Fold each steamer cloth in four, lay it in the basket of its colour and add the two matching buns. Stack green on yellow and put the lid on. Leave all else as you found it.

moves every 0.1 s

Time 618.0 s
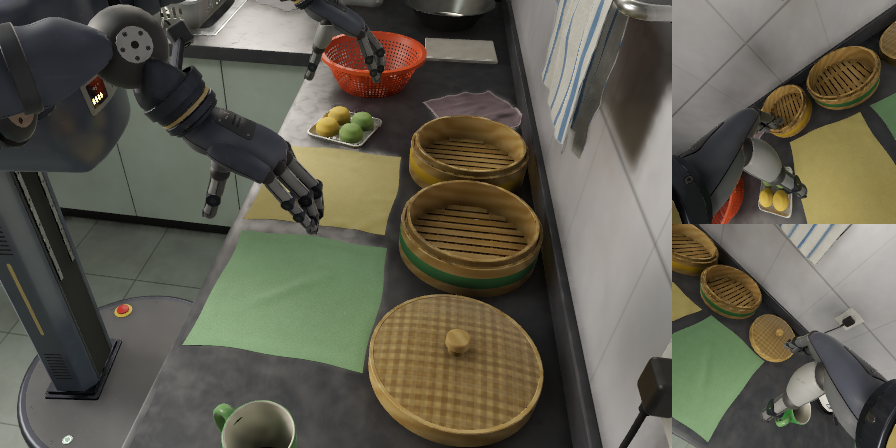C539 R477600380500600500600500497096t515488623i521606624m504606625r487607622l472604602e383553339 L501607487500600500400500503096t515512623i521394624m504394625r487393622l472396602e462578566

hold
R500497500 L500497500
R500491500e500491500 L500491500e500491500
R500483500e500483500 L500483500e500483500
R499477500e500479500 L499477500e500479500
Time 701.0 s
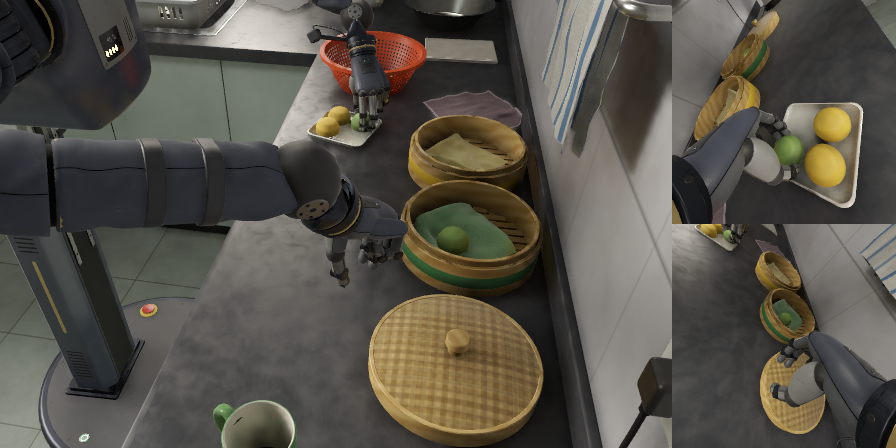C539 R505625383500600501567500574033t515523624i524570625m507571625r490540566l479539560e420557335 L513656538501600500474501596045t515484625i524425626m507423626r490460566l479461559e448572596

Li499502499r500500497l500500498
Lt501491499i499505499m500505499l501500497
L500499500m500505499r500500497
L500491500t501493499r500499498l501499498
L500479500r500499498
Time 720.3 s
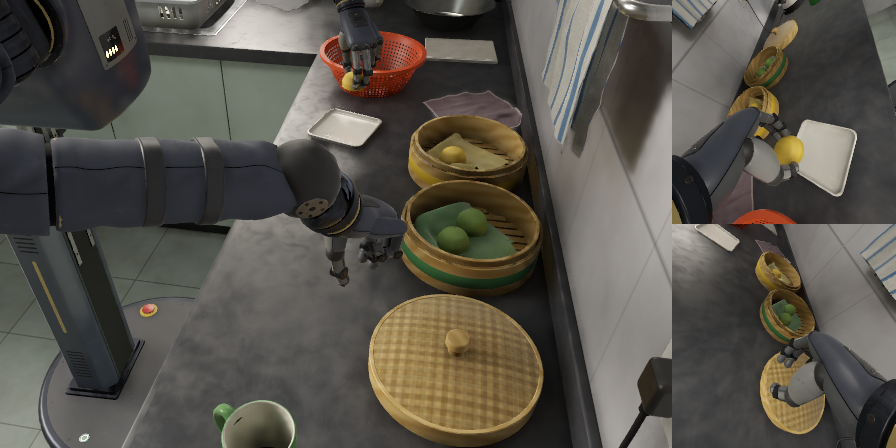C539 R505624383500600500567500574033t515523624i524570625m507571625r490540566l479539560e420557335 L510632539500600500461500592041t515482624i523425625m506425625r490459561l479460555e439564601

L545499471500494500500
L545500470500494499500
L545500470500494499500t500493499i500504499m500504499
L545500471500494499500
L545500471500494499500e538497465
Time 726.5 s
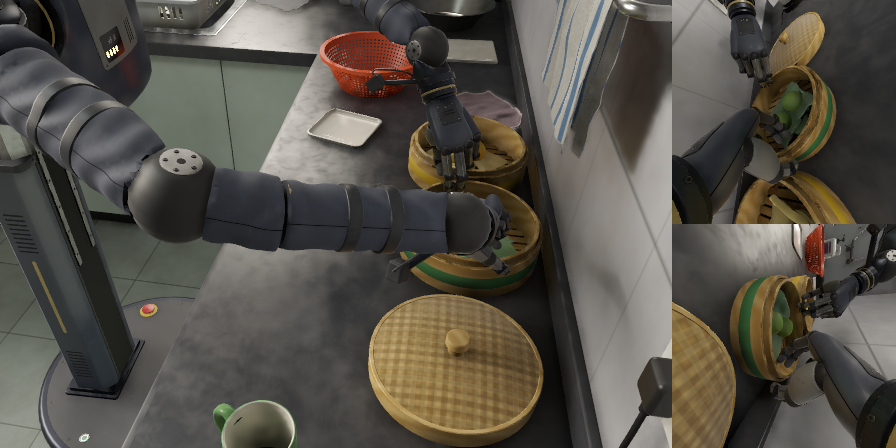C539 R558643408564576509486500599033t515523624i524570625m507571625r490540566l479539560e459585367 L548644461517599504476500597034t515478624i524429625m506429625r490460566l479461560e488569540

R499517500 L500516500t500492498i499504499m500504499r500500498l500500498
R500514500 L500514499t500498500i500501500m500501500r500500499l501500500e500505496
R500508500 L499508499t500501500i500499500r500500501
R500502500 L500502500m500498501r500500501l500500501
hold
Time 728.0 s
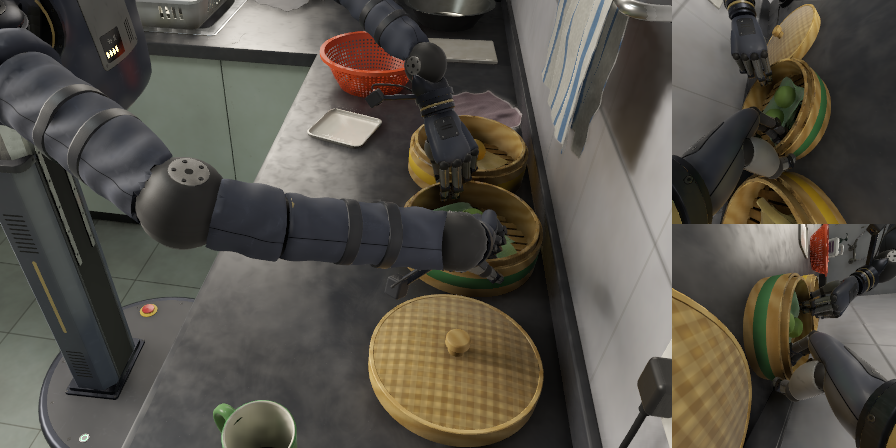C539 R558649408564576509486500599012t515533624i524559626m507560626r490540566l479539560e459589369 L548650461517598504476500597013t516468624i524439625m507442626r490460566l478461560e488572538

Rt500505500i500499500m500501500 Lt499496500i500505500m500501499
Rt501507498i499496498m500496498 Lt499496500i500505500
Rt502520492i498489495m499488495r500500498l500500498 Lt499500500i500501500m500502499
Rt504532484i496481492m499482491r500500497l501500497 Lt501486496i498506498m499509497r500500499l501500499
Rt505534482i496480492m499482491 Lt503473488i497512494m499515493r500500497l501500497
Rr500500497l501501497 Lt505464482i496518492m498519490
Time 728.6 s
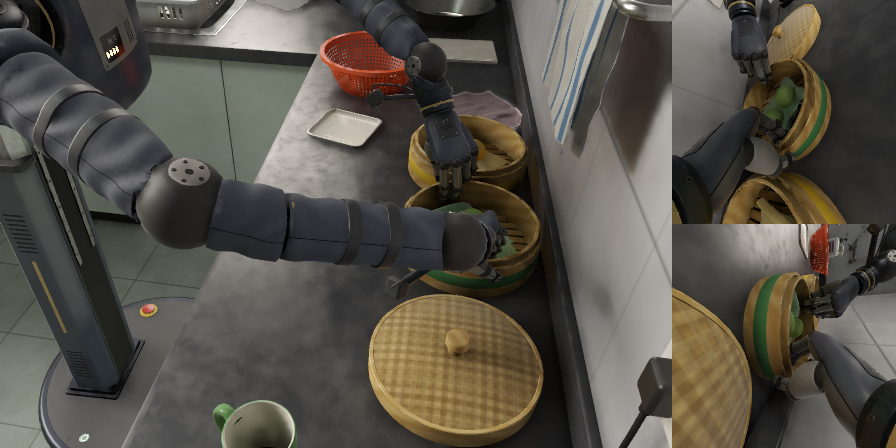C539 R558649408564576509486500599007t515536624i523558625m509558625r490540563l479539557e459589369 L548650461517598504476500597007t515466624i523443625m507444625r490460565l479461559e488572538

Rr500500497 Lr500500497
R499498500l500500498 L499498500t505465482i497518492m497519489r500500497l501500497
R499490500r500500497l500500498 L500490500
R500480500 L500479500500500499500m498520489r500500497
R500471500m495483491r500501497l500501498 L499470500r500500497l500500498
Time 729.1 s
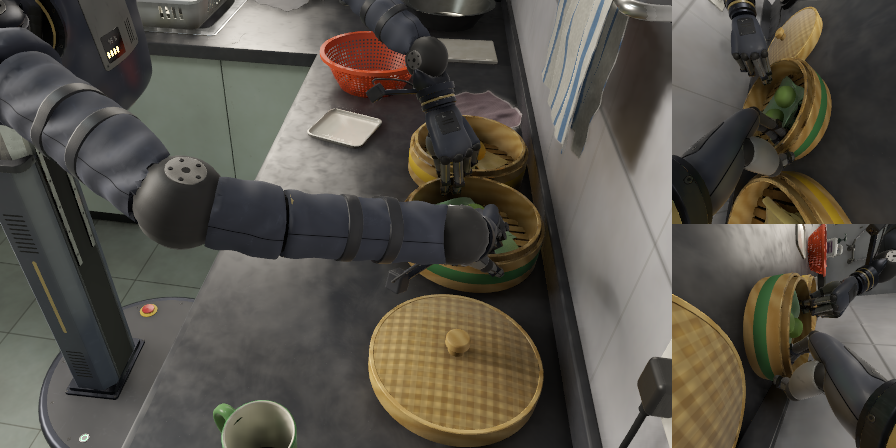C539 R558647408564577509486500599007t515536624i523557625m510558624r491540560l479540554e459587367 L548647461517598504476500597006t515464624i524443625m506444625r490460561l479461555e488569539

R499466500500500499500e497480489 L499465500
R499463500e497479489 L499464501500500499500
R500466504t505534483m495482491r499501499l500501498e498481493 L500466504r500499498l500499498
R503476517500500499500e503486501 L502476517
R505486532e510490510 L505486532
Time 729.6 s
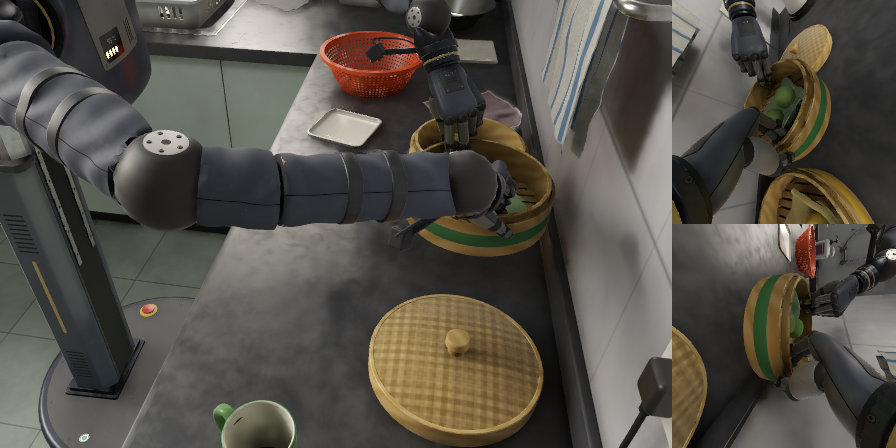C539 R558629409565576509486500599007t514536624i523557625m505558625r490541557l478541552e459577364 L548629462519598504476500597006t515465624i524443625m506444625r491460558l479460552e487559544

R507494541m503483492r500501499 L507494542r499499499l500499499
R508497544 L507498545e491500527
R507499544 L506500545e490503527
R506499543 L507498544t504465482r500498499l500499500e489504526
R506499544 L507500544
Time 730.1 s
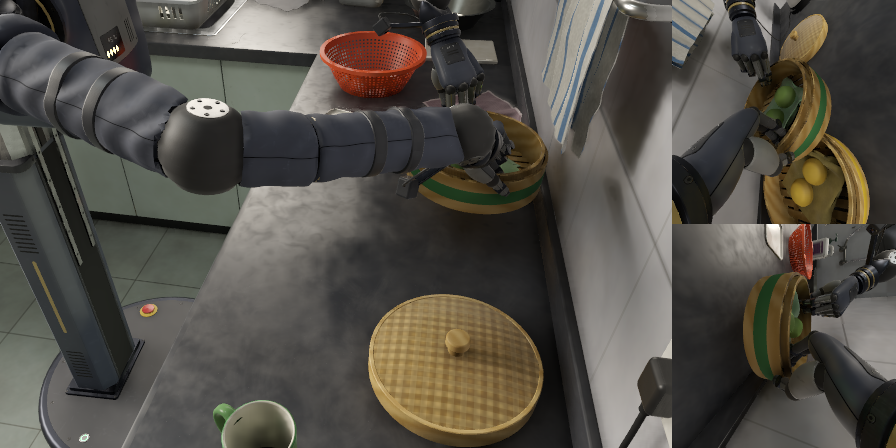C539 R562627433565576510485500599007t517535624i523557625m507558625r490542556l478541551e466575376 L552627485518598504476500597006t515464624i524443625m506444626r490459557l478459551e482561560

R506499544 L507500545
R506499545t502534483i497482492m498483491r500501500 L507500545
R507499544e512498534 L507499545
R507499543e511498537 L506499543501500500500
R506499541e509500537 L506499541
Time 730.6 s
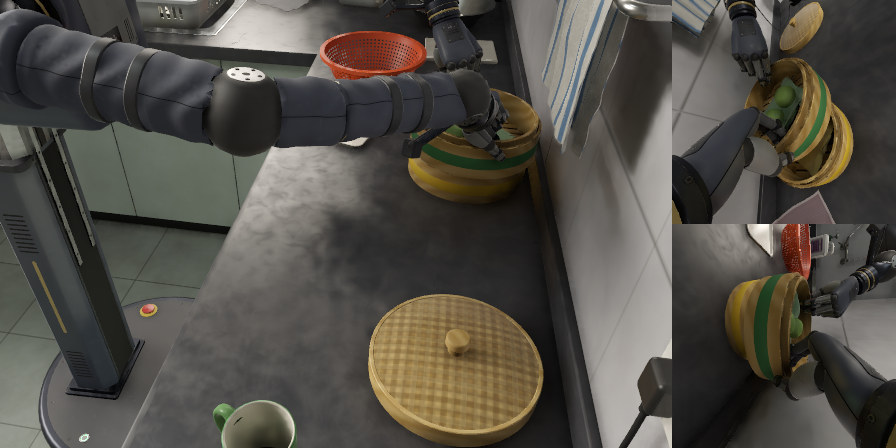C539 R566627457565575510485500599007t516536624i522557625m506558625r490543556l478541551e473575394 L556627510519598504476500597006t515464624i524443625m506444626r490457556l478458551e476565570

R504503530e504503528 L505503531
R502506518e503504519 L503506518
R501504507 L501504507
hold
R499499499
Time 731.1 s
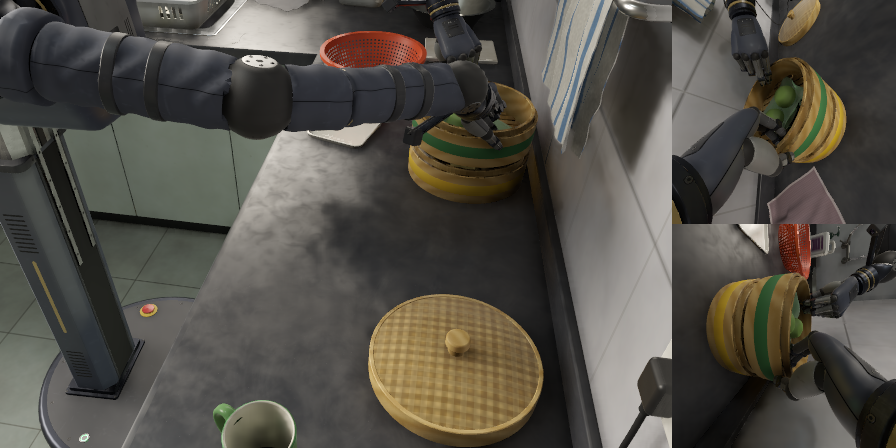C539 R568629469565575509485500599007t516536624i522557625m506558625r490543556l478541551e475576403 L558629522518598505476500597006t515465624i524443625m506444626r490457556l478458551e475567572

hold
hold
Rt502534483
R500501499 L500502500
R500505499 L499506499
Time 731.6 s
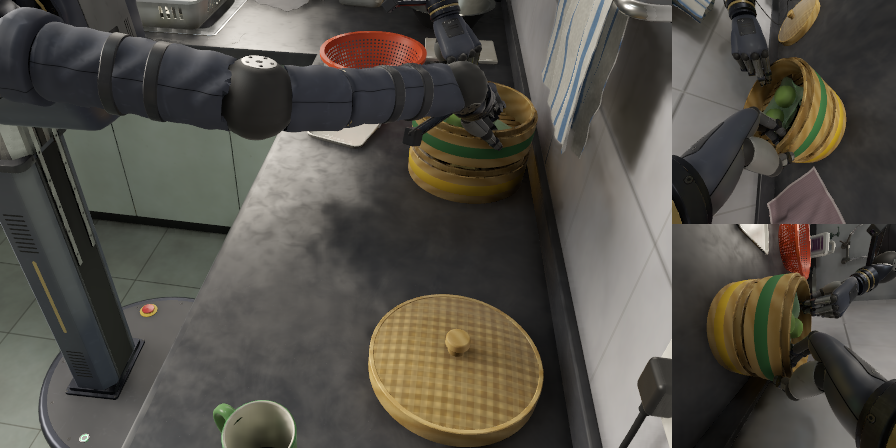C539 R568629469565575510485500599007t515536624i522557625m506558625r490543556l478541551e475577403 L558629522518598505476500597006t515464624i524443625m506444626r490457556l478458551e475567572

R500508499 L499508500
R500509500 L500509500
R499508500 L500508500
R499508500 L500507500
R500505499t501534483 L499505500
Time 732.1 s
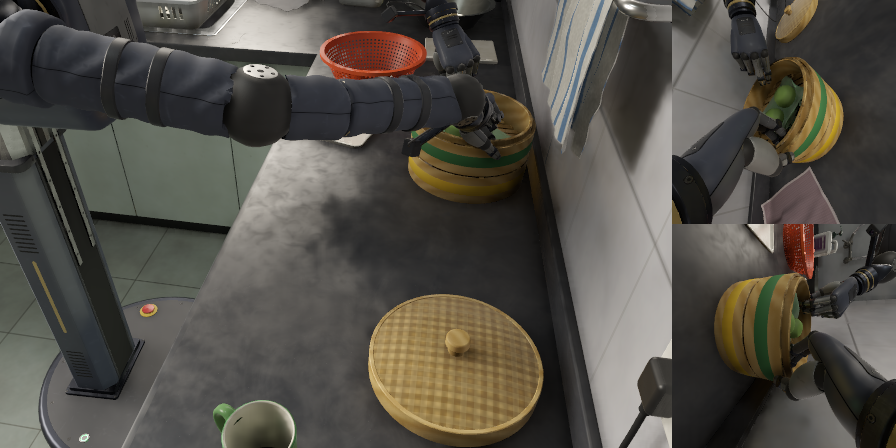C539 R568634469565575510485500599007t515536624i522557625m506558625r490543556l478541551e474580405 L558634521518598505476500597006t515465624i524443625m506444626r490457556l478458551e475570572

hold
hold
R500502500
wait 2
R500501500e499507501
Re498512501 Li495519491m499519489
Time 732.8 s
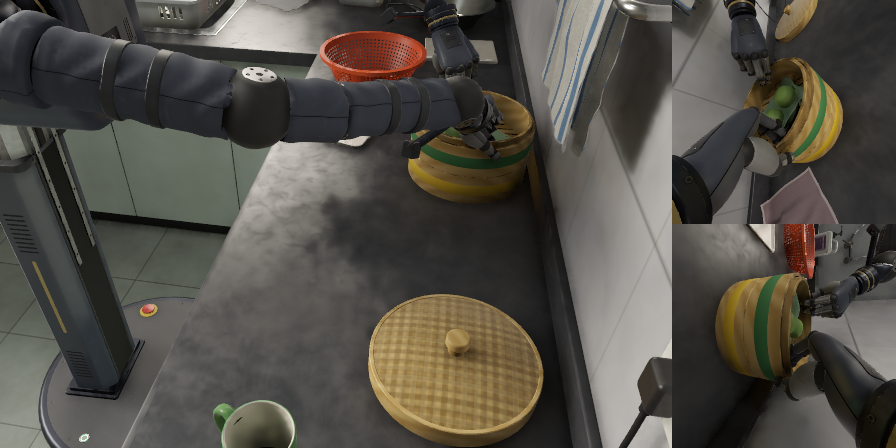C539 R568634469565575510485500599007t514536624i522557625m506558625r490543556l478541551e474582405 L558635521519598505476500597006t515465624i524443625m505444626r490457556l478458551e475570572

Re497513501
Re497513502 L500501500
Re497513504 Li503517493
Re497512504
Re497512505
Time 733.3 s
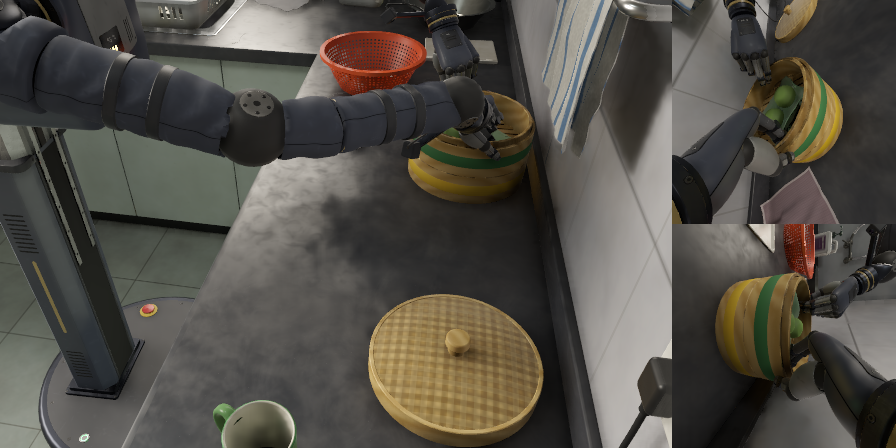C539 R568634469565575510485500599007t514536624i522557625m506558625r490543556l478541551e472588406 L558635521519598505476500597006t516465624i523443625m507444625r490457556l478458551e475570572

Rt500530487i499483493m500484492e497512506 Lt502469486i498516493m498517491
Rt500514495i500493497m500493497 L499502500500500500500t501485495i498507498m499508497
Rt500499500i499500500m499500500 L500501500t500501500i499500500m501500500
R500500499t500499500i499502500m498502500 L501500501t502501500i499498500m504498500
Rt500498500i499503500m499503500 Lt501503499i499497499m501497499
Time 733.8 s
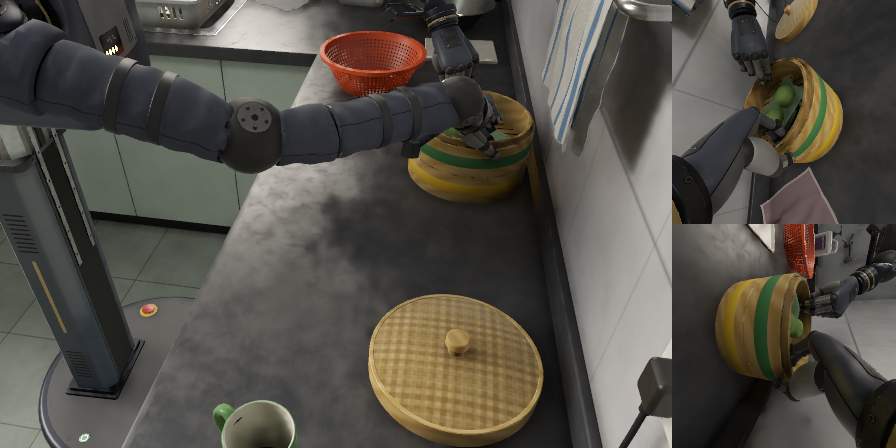C539 R568635469565575510486500599011t514533624i522558626m506559625r490543556l478541551e471592408 L558635521519598505476500597010t515467624i523442626m507442626r490457556l478458551e475570572

Rt500497500i499504500m500504500 Lt500503499i499496499m501496499
R500498500t500491500i500510500m500510500r500499502l500499502 L500499500t500509500i500490500m500489499r500501502l500501501
R500491500t501484500i501517500m500517500r500500504l500498505 L500497500t499516501i500483501m500482500r500502506l500501503
R500483500t501486500m500514500r500499504l500499504 L500495499m499484500r500501504
R499474496501502501500i501509500r500497504 L500492499i501491500m499491500r500503504l501502506
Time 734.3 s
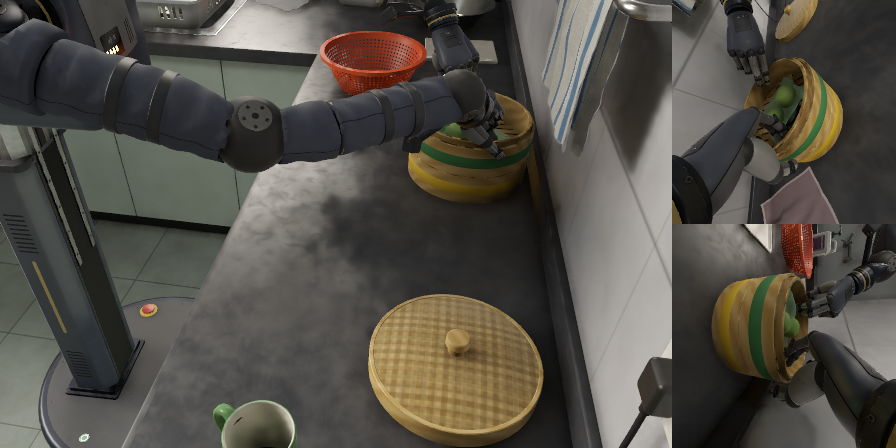C539 R568631469565575509486500599040t515520624i523575626m506576625r490542560l478540555e472590406 L558634522519598505476500597040t515481624i523426626m507425625r490459560l478459553e475569572

R496468489503505501500i501503500m501502500r500497504l500500502 L500488500r500502504l500501503e500492501
R494474481505510501500r500499505 L500484500l500500503e500489501
R492488473506514502500 L499481499l500500502
R490498471507515502500r500500502l501500502 L497481501500499500500r500500502
R490502472508515502500r500500501 L496483505500498500500r500499501
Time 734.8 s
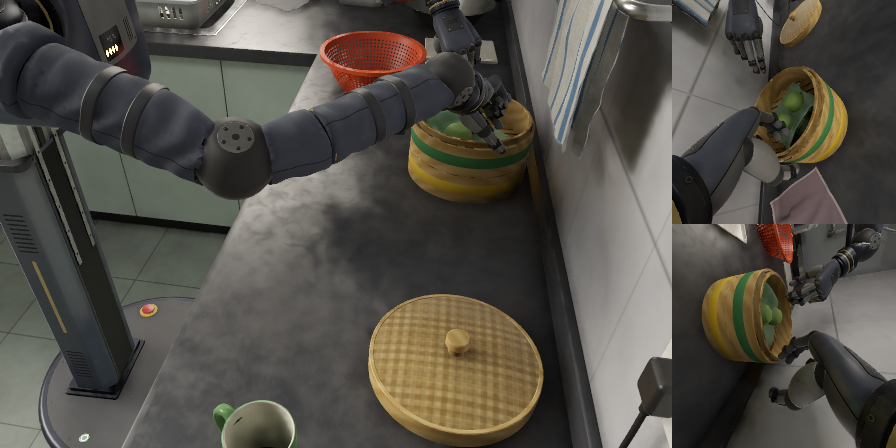C539 R565621459564576504503492600046t515516624i523577626m507578625r490540565l478540557e468590389 L558626521519598505476500597046t515484625i524423625m506423625r490461564l478460558e474565573

R491503473508516502500 L493486509499496501500r500499501l501500501
R492503473508516502500l500500501 L489488511499494502500r500499501
R492503473508516503500 L486492514499493502500
R492502474507516503500 L485495515498493501500
R492502475507516502500l500499501 L485497516498493501500
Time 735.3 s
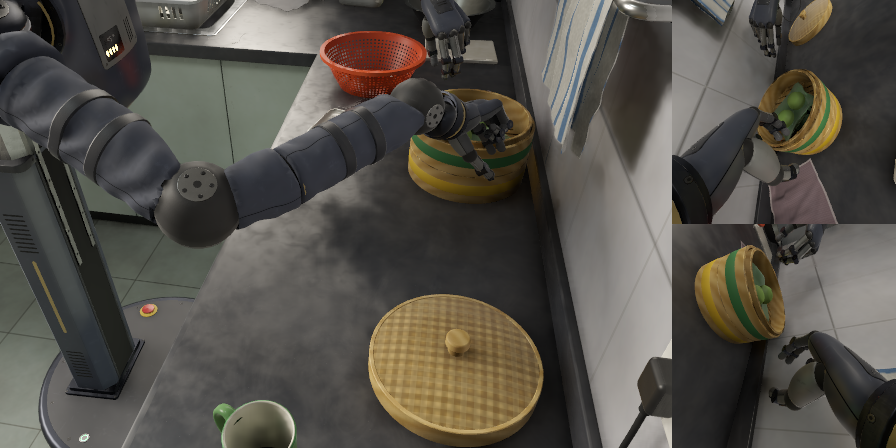C539 R560623442561579496536478591046t515516624i524577626m507578625r490540566l478540559e460595375 L551620528516599505465501594046t515484625i524423625m506423625r490460566l479461559e467561582

R492502475508516502500 L486498516499492502500e484493515
R492503475508516502500 L486499515499492502500
R493502474507516502500 L485499515499492502500
R493502475507516502500 L485499516499492502500
R493502476507516502500 L486498516499493502500
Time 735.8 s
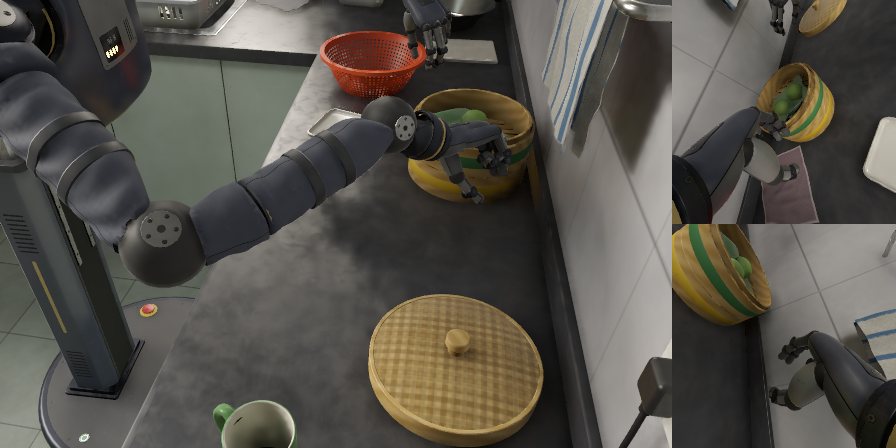C539 R555624428556583490562467571046t515516624i524577626m507578625r490540566l478539560e451602368 L543619537512599505451502587046t515484625i524423625m506423625r490460566l479461559e457559590

R493502476507516502500 L485499515499493502500
R493502475507516503500 L485499515499492502500
R493502474507516503500 L486499515499492501500
R493502475507516502500 L486499515499493501500
R493503475507516502500 L485499515498493502500
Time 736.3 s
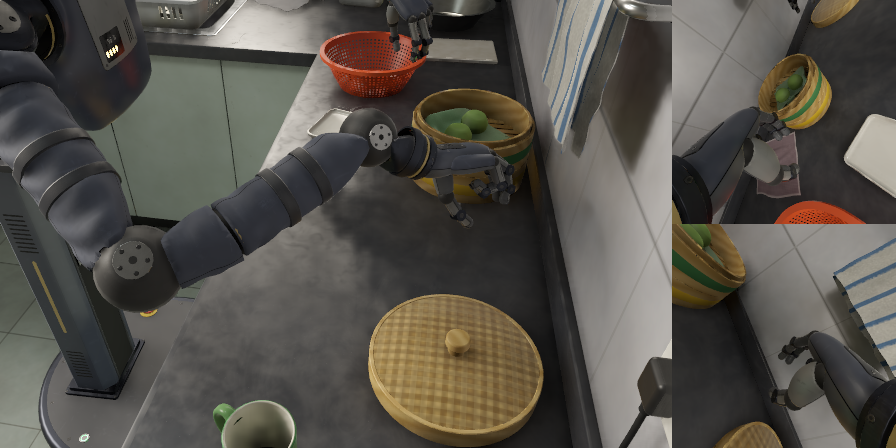C539 R551625414548587486581462544046t515516624i524577626m507578625r490540566l478539560e444609365 L535619545509599504439502579046t515484625i524423625m506423625r490460566l479461559e447560597

R493502475507516502500 L485498516498492502500
R492502475507516502500 L486498516499492502500
R492502474507516502500 L485499515499492502500
R493502473507516502500 L485499515499492502500
R493502473507516502500 L486499516499493502500
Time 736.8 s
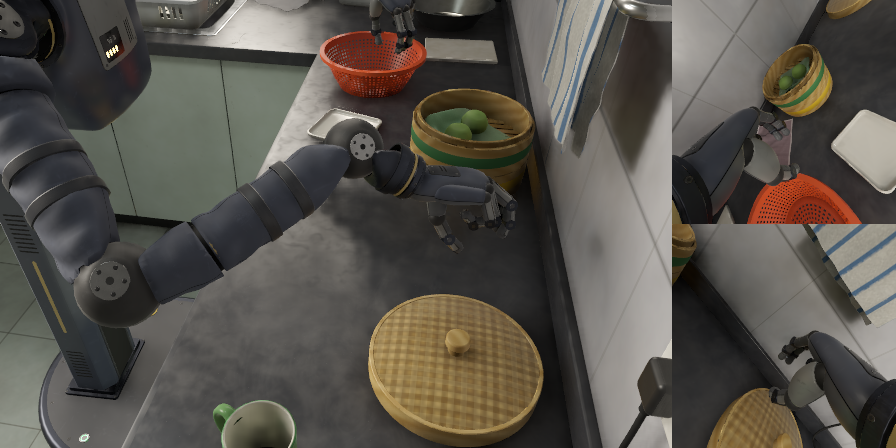C539 R547626399540590485592461512046t515516624i524577626m507578625r490540566l478539560e438613363 L527618554505600502427502569046t515484625i524423625m506423625r490460566l479461559e436562602

R492503473507516503500 L486499516499493502500
R492503472507516503500 L485499516499492502500
R492504470507516502500 L486498515499492501500
R491505469507516502500 L486498514499493501500
R490512468506514502500e489502493 L488499513499494502500
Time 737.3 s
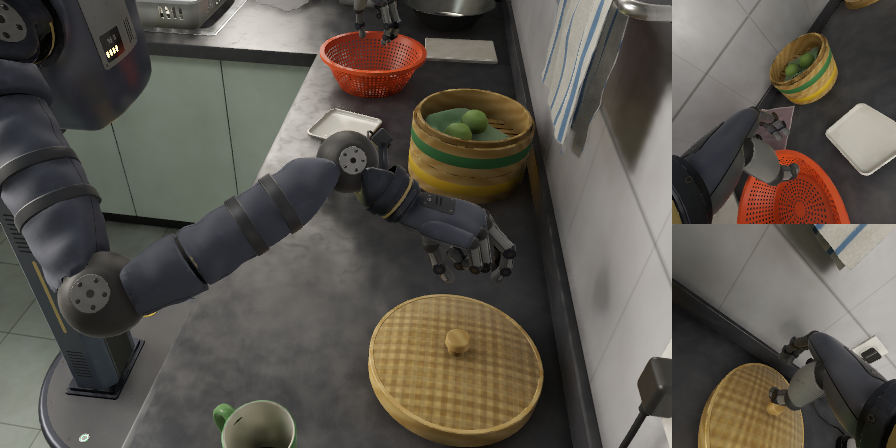C539 R542628385532594487592466481046t515516624i524577626m507578625r490540566l478539560e434615362 L520617562503600501419502559046t515484625i524423625m506423625r490460566l479461559e425564605

R491521468505512502500e486503492 L490500511499495502500
R493526474504508501500 L493500508500497501500
R496524485 L495500505500498501500
R498515493 L497500503500498500500
L498500502500499500500
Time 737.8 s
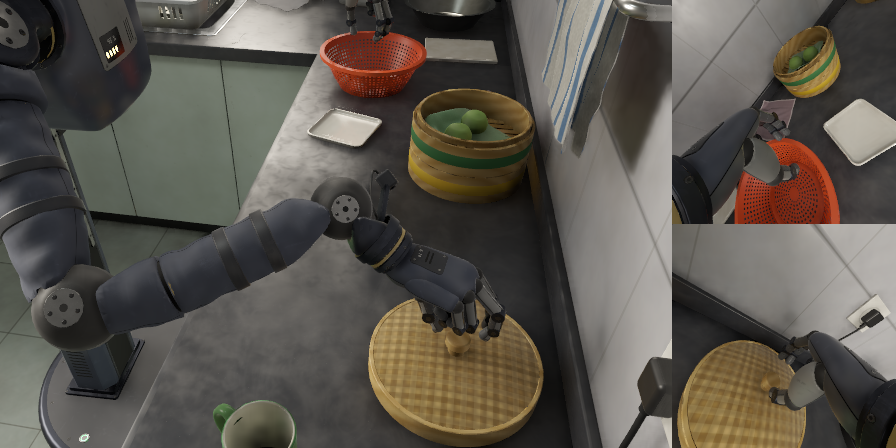C539 R538640372529595490589469465046t515516624i524577626m507578625r490540566l478539560e427618359 L515617567501600500415500552046t515484625i524423625m506423625r490460566l479461559e420565606

hold
L500500500
R500500500
R500505500
R499513501499500500500
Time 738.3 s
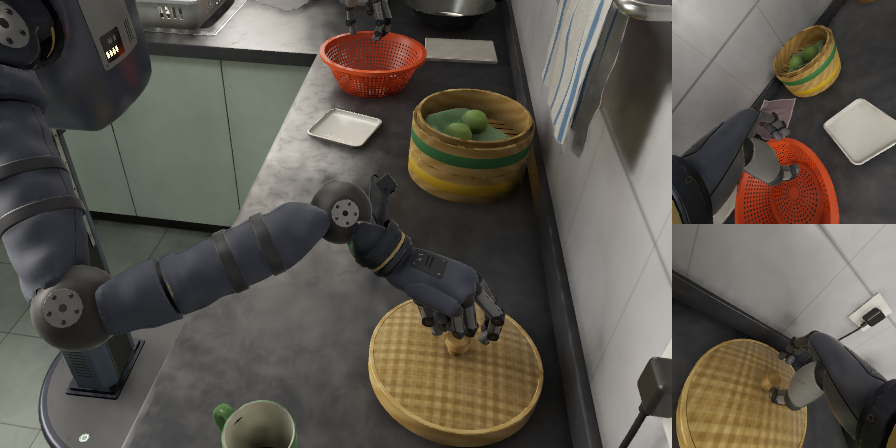C539 R538641372529595489589469465046t515516624i524577626m507578625r490540566l478539560e427618360 L515617567500600500415500552046t515484625i524423625m506423625r490460566l479461559e420566606

R499517501
R500516500
R500511500
hold
hold
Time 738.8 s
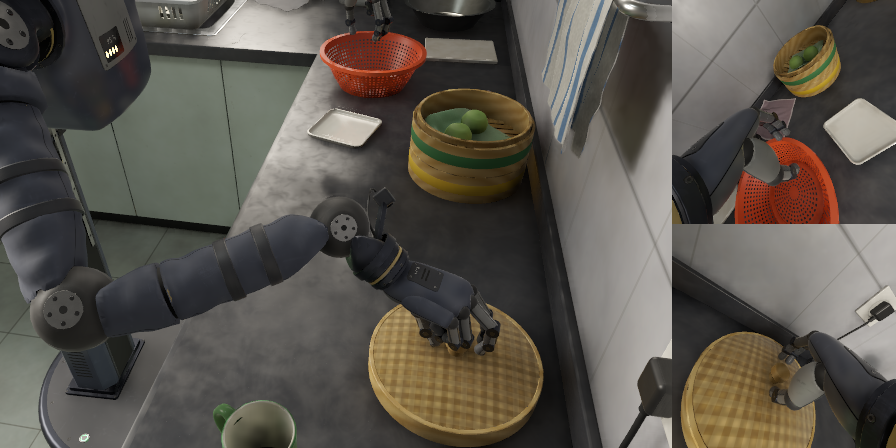C539 R538646372529595488589469466045t515518624i524577626m507578625r490540566l478539560e426620361 L515617567500600500415500552046t515484625i524423625m506423625r490460566l479461559e420565606

hold
Rt500504501i500494500m500495500
hold
Ri500494500m500495500
Rt501505500i500494500m500495500
Rt500506500i500494500m500495500
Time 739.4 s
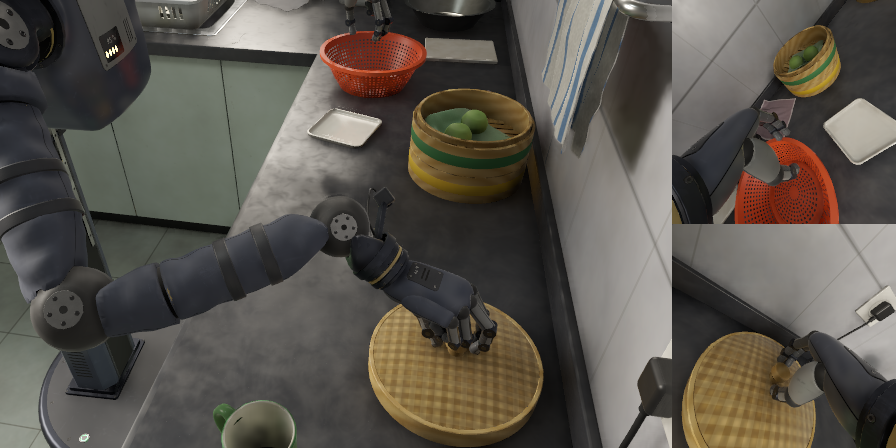C539 R538646372529595489589469466036t515520625i524570626m507572625r490540566l478539560e426620361 L515617567500600500415500552046t515484625i524423625m506423625r490460566l479461559e420565606

Ri500494500m500495500
Rt500505500m500495500
Rt500506500i500499500m500495500
Rt500502499i500497499m500499499
Rt501508498i499494498m500497498r500500499l501500499
Rt501514496i499490497m499494497r500500497l501500497
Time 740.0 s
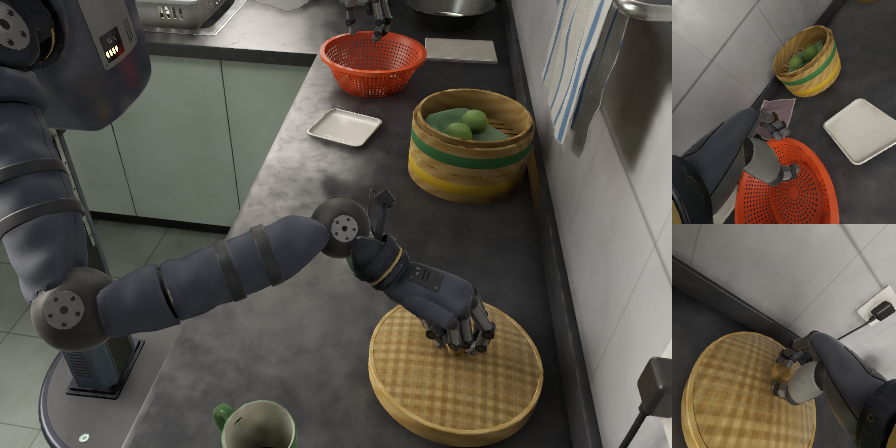C539 R538647372529595488589469466025t515526624i524566626m507566625r490540565l479539559e426620361 L515617567500600500415500552046t515484625i524423625m506423625r490460566l479461559e420566606

Rt502518495i499489497m499491497
Rr500500497
Rr500500497l501501497
R500498500i498489497
R500489500t501516496m500494498r500500497
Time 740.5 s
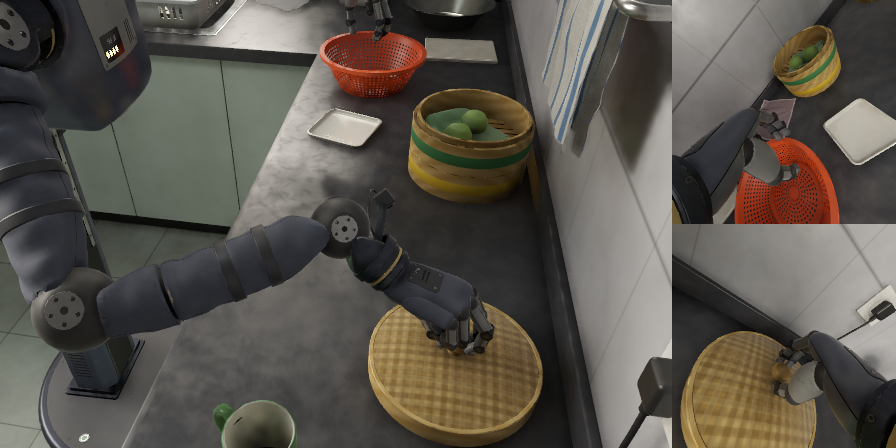C539 R538647372529595488589469466022t515528624i525566625m506565625r490540561l479540555e426620361 L515617567500600500415500552046t515484625i524423625m506423625r490460566l479461559e420566606

R501478502r500500497l500500498
R501471508500499500500
R502470517500497500500
R504472530500495500500r499501498l500501498e515493504
R504475540500493501500
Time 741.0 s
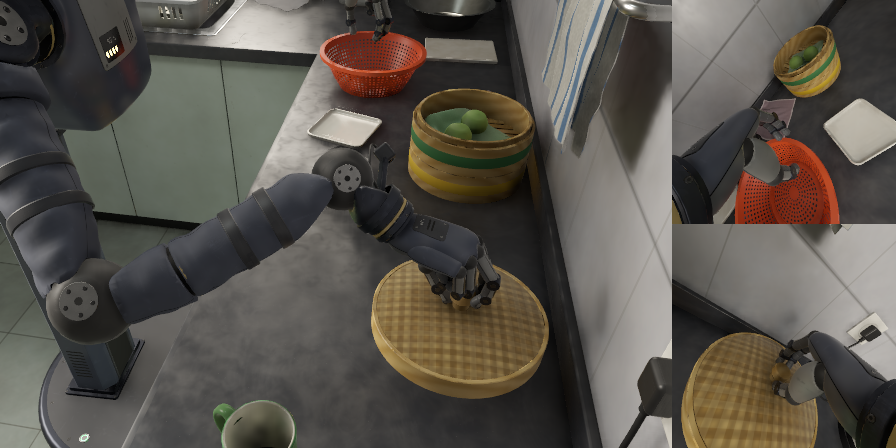C539 R539632382529595490590469471023t514528624i524565625m506565625r490540558l479540552e431617361 L515617567500600500415500552046t515484625i524423625m506423625r490460566l479461559e420565606

R505475544500492500500
R505475546500492500500
R505476545500493500500r500502499l500501499
R505476545500493500500
R505476545500492500500
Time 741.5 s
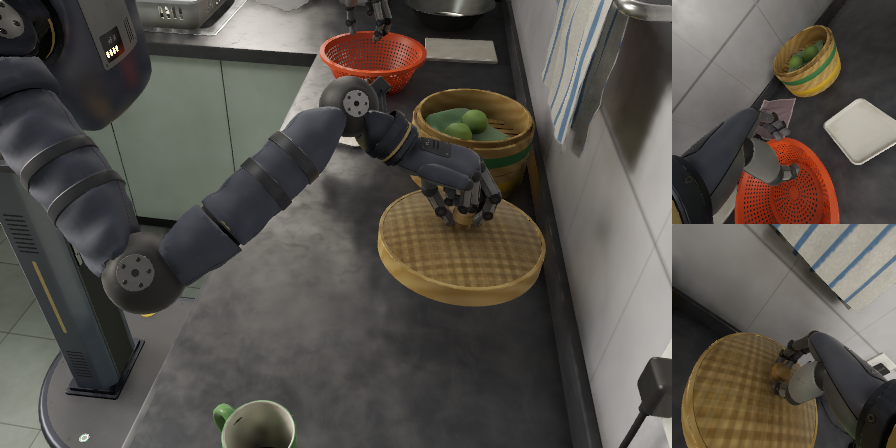C539 R542619407530595494594469484022t514528624i524565625m506565625r490542556l478542551e443615370 L515617567500600500415500552046t515484625i524423625m506423625r490460566l479461559e420565606

R505476545501492500500e524490519
R506477545501492500500
R507480545500492500500
R508485547500492500500
R510490548500491500500
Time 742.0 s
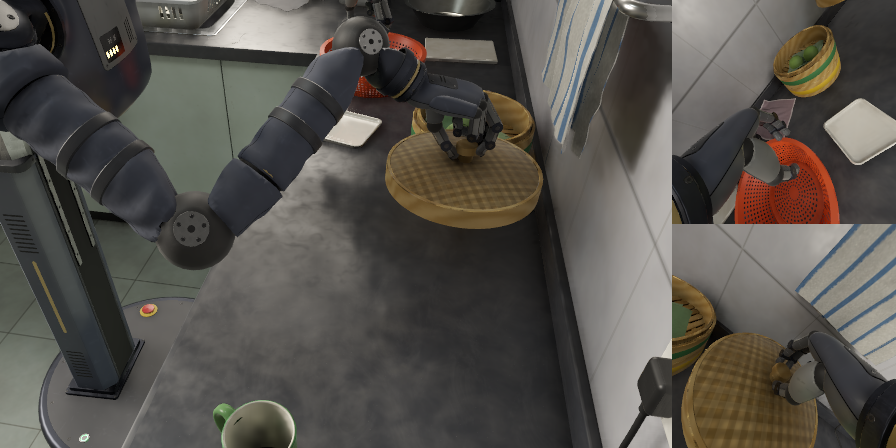C539 R546609433530595499595470499022t514528624i524565625m506565625r490542556l478542551e456610383 L515617567500600500415500552046t515484625i524423625m506423625r490460566l479461559e420565606

R512496549500491500500
R514499549500491500500
R514500549501491499500
R514500548501491499500e513489529
R514500548500491500500e513485529
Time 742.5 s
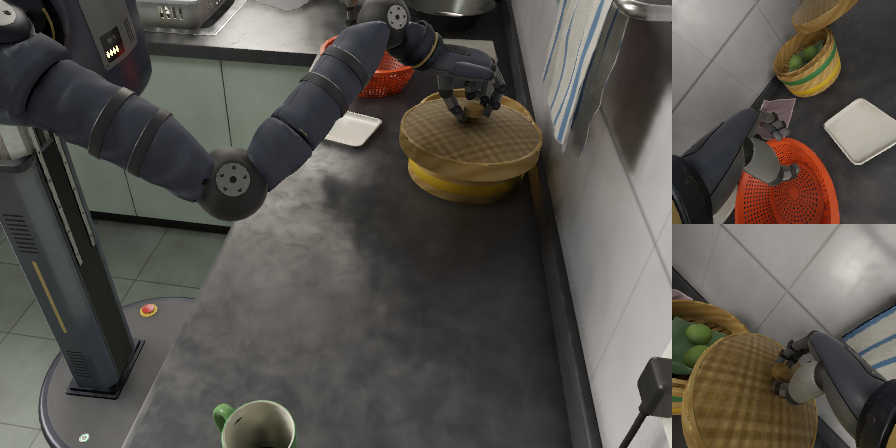C539 R554609458530595504594470514022t514528624i524565625m506565625r490542556l478542551e465605400 L515617567500600500415500552046t515484625i524423625m506423625r490460566l479461559e420565606

R514500548500491500500
R513500549501490499500e512480528
R513500549501490499500e513471522
R514501547501492499500e513465523
R512502543501493500500e510467527
